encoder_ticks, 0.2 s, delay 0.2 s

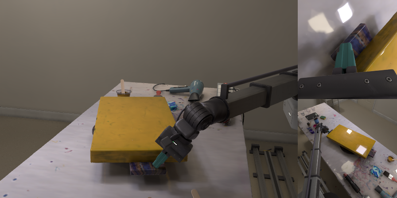R joints -58 231 233 -28 -67 159, 614 752 87, 58 10 -81, 81 -12 57, 0. Torso joints 525. Base. Camera 440 1720 567, 20 -94 -28, -98 -22 3
1388,231,233,1726,1289,3859,0,525,0,0,2048

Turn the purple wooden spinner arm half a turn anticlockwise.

1389,232,234,1727,1288,3858,0,516,0,0,2048
